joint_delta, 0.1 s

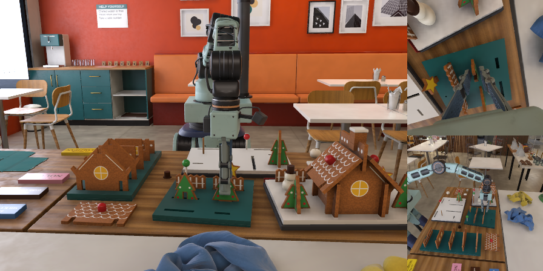R joints -10 65 -13 47 13 70 -84, 707 58 60, 0 0 -100, 99 -11 0, 25. Torso joints 351. Base. Camera 1530 52 382, -97 -5 -24, -5 100 -1

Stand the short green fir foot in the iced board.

R498495499510499492500475 B500500500
